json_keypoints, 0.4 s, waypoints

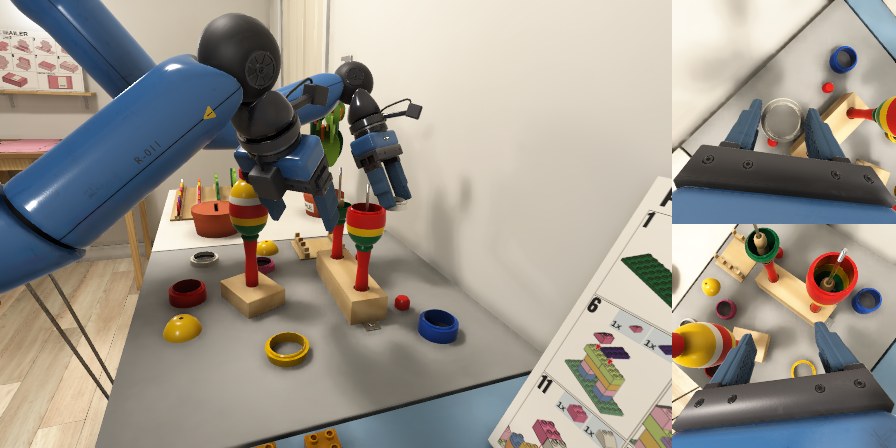R 464 -58 176, 38 41 -83, 73 -68 0, 75. L 668 61 152, 29 -37 -88, -80 -60 0, 55. Base. Camera 347 -535 339, 31 89 -34, 95 -31 4
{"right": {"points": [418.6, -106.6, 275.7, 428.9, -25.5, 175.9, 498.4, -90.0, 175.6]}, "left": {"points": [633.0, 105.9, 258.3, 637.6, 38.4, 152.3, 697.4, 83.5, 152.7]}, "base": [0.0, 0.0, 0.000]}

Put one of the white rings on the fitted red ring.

{"right": {"points": [376.6, -174.9, 220.1, 388.9, -92.3, 121.7, 458.0, -157.2, 121.6]}, "left": {"points": [561.8, 24.1, 343.2, 569.2, -41.1, 237.4, 622.3, -1.2, 237.3]}}
